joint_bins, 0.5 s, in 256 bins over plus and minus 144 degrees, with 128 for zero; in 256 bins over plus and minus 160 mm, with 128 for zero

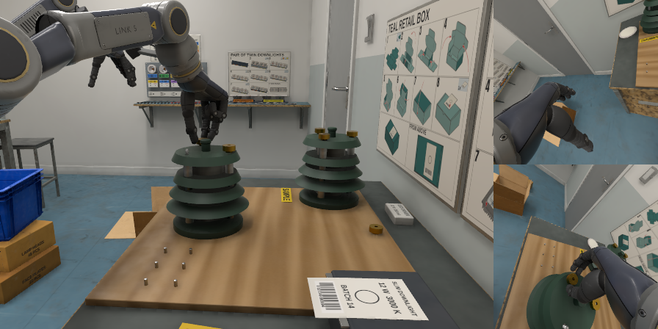R joints 73 23 -90 102 23 -65 0, 463 -158 192, 0 -1 -100, 93 37 -1, 28, tips 15 25 124, 24 68 125, 6 68 125, -10 41 61, -22 40 55. L joints 18 9 0 118 11 -92 -14, 436 274 289, 0 0 -100, -100 0 0, 96, tips 15 12 123, 21 -106 124, 4 -106 125, -13 -107 122, -28 -104 102. Torso joints 759. Base. Camera 67 -813 321, 60 76 -25, 79 -62 0

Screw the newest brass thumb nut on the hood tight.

113 148 134 110 174 122 74 72 128 129 128 128 127 128 128 128 128 128 128 130 128 127 131 128 128 128 128 128 128 128 255 128 128 128 128 128 128 128 128 128 128 128 128 128 128 128 128 128 128 128
